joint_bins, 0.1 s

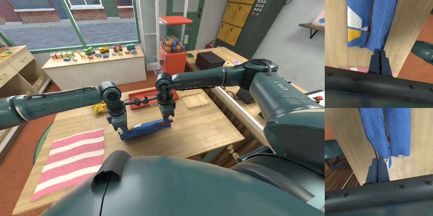R joints 81 41 -95 108 -92 84 -20, 394 -150 914, -14 1 -99, 99 -6 -14, 2. L joints 85 21 -100 96 92 -81 -19, 404 44 914, -15 1 -99, -99 6 15, 2. Torso joints 434. Base. Head -20 48. Camera 103 -27 1360, 63 -23 -74, -34 -94 0

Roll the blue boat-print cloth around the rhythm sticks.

129 125 129 119 132 131 121 6 128 126 130 119 131 126 121 6 128 128 128 128 128 128
